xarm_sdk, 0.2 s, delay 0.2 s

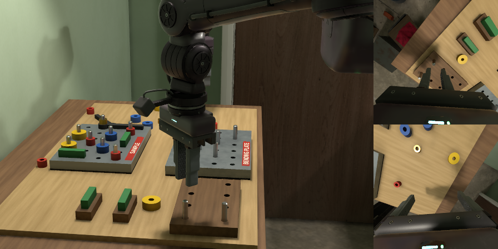R 443 -333 120, 0 0 -100, 50 -87 0, 110. L 399 335 112, 0 0 -100, 63 -78 0, 24. Base. Camera 297 1242 523, 11 -94 -33, -99 -11 0
right.set_servo_cartesian([443.5, -332.9, 119.7, 180.0, 0.1, 29.9])
right.set_gripper_position(850)
left.set_servo_cartesian([399.1, 334.6, 111.7, 179.8, 0.2, 38.8])
left.set_gripper_position(189)
base.move(0.0, 0.0, 0.0)

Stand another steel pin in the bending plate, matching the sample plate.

right.set_servo_cartesian([443.7, -333.3, 119.5, 180.0, 0.1, 29.9])
left.set_servo_cartesian([400.5, 344.8, 96.2, 180.0, -0.1, 38.9])
base.move(0.0, 0.1, 0.0)
